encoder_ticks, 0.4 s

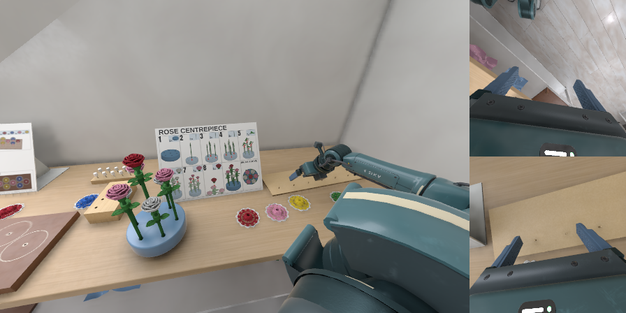R joints 105 121 -110 103 -108 52 16, 299 -665 57, 50 -27 -82, -49 -87 -1, 108. L joints 130 78 -113 124 -75 99 -134, 338 331 189, 0 0 -100, 0 100 0, 110. Torso joints 324. Base. Head -43 30. Camera 96 -61 477, 64 -59 -50, -68 -73 0
3243,3423,802,3216,825,2634,2232,108,3527,2939,760,3461,1200,3173,519,110,324,0,0,2048,1561,2387

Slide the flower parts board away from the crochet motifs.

3239,3416,760,3204,813,2590,2242,108,3527,2939,760,3461,1200,3173,519,110,324,0,0,2048,1562,2387
